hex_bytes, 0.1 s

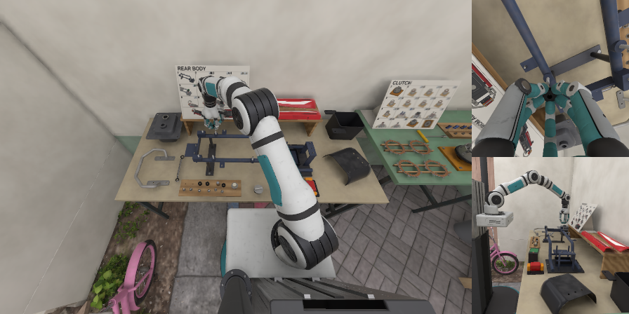R -126 670 651, 0 100 -1, -99 0 -17, 17, tips 0 -19 146, 16 -5 147, 9 13 146, -9 12 146, -17 -6 147. Base. Head 0 57. Camera 906, 0 84 54, 100 0 0

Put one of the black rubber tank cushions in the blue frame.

7F77FB82A800800800FC4800800800800800800800800800800800800800800800800800800800800
